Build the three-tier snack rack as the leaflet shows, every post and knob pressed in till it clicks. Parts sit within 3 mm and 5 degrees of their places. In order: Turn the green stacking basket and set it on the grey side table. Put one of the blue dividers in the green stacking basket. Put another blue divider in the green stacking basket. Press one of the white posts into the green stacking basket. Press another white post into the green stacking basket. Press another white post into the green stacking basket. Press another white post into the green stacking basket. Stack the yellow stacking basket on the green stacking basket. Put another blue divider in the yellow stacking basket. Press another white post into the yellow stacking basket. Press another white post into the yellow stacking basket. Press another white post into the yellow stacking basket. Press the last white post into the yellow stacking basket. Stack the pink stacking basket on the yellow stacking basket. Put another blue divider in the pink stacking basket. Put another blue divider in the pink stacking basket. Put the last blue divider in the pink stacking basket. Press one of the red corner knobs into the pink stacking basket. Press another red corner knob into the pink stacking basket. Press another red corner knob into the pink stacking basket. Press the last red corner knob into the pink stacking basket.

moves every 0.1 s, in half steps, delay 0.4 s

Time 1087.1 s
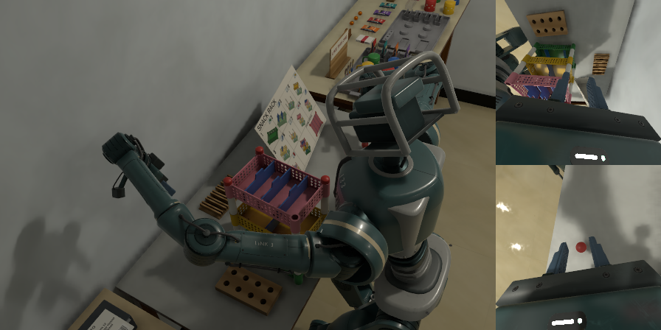C544 R585807588492585448401500516040e626722562 L422721458528593525436499577034e455698394

R501524501497500500500
R500544503
R500552503
R499548501
R500528500
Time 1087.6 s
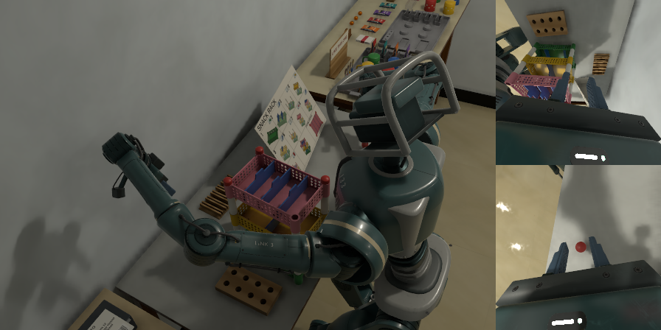C544 R585808588492585448401500516040e626723562 L422721458528593525436499577034e455698394

hold
hold
R500500500
R500500500500500500460
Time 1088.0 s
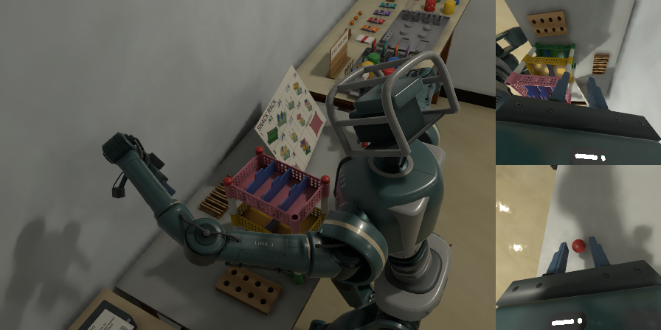C544 R585818589492584447401500516040e622729563 L422721458528593525436499577034e455698394

hold
hold
hold
hold
hold
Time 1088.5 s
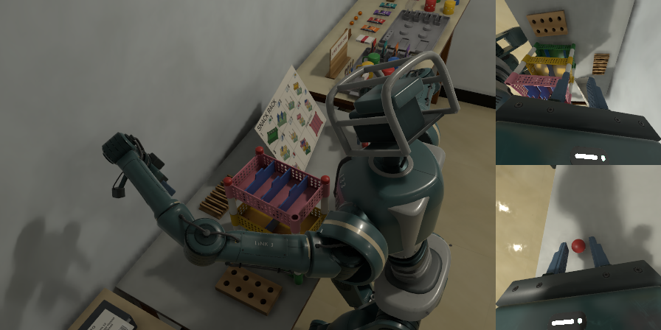C544 R585818589492585447401500516037e621730563 L422721458528593525436499577034e455698394

R500498500
R500488500
R499474499
R484446494500498500500
R467422486500496500500
